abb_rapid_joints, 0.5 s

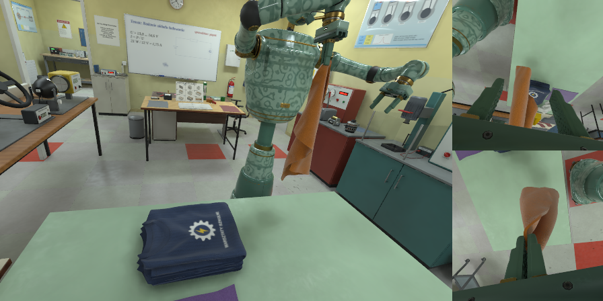R joints 105 23 -79 94 -131 128 116, 450 -77 1493, 19 0 -98, -98 1 -19, 3. L joints 62 68 -56 97 -104 104 84, 420 325 1339, -1 -50 -87, 100 0 -1, 66. Torso joints 649. Base. Camera 1136 -639 1459, -86 29 -41, 26 96 13
T_ROB_R: MoveAbsJ [105.1,22.5,-78.9,93.5,-131.4,128.1,116.3], vmax, fine, tool0;
T_ROB_R: g_MoveTo 2.7;
T_ROB_L: MoveAbsJ [62.0,68.4,-55.9,97.1,-104.4,103.7,83.6], vmax, fine, tool0;
T_ROB_L: g_MoveTo 65.7;
Set_torso [648.9];
Set_base [0.0,0.0,0.0];

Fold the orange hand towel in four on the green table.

T_ROB_R: MoveAbsJ [105.5,7.8,-79.3,81.3,-131.7,127.0,119.6], vmax, fine, tool0;
T_ROB_R: g_MoveTo 0.4;
T_ROB_L: MoveAbsJ [52.6,68.0,-52.6,90.3,-91.0,95.6,75.5], vmax, fine, tool0;
